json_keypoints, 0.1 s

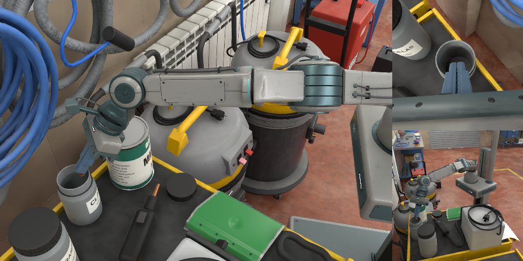R 815 323 1082, 49 33 -81, 56 -83 0, 1. Camera 463 828 1760, 13 -69 -71, -98 -19 0
{"arm": {"points": [755.9, 283.8, 1179.2, 809.3, 331.8, 1082.4, 820.9, 314.5, 1082.5]}}

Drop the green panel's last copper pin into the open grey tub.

{"arm": {"points": [756.1, 284.1, 1179.1, 809.8, 331.8, 1082.4, 820.9, 315.2, 1082.5]}}
